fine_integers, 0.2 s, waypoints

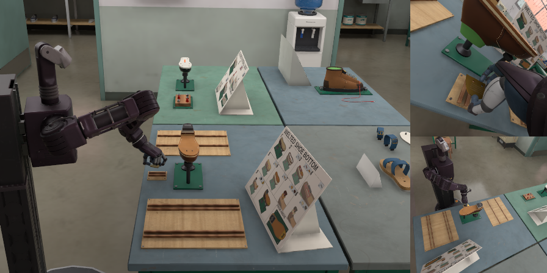R 429 43 45, 3 2 -100, 92 -40 2, 22, tips 13 15 90, 14 62 92, 5 37 54, -8 34 49, -18 33 45. Base. Camera 137 -1671 970, 26 87 -41, 96 -27 2
42898,4305,4483,26274,17204,572,2168,1344,1530,9040,1398,6246,9152,540,3670,5447,-786,3447,4928,-1762,3315,4461,0,0,0

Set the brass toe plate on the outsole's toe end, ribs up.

43030,4079,6959,24787,19005,1487,1637,1340,1849,8936,1457,5766,9017,540,3770,5447,-791,3461,4911,-1736,3317,4443,-1,-68,4
